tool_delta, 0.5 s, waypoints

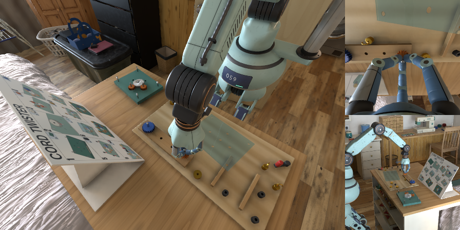R 30 445 218, -1 100 0, 30 0 -96, 3, tips 0 -9 147, 9 5 146, -7 4 146. Base. Camera 1306, -1 78 63, 100 2 0

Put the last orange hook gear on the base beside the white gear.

R489434440500500485497t500507497i491495495m509495495 B500500500
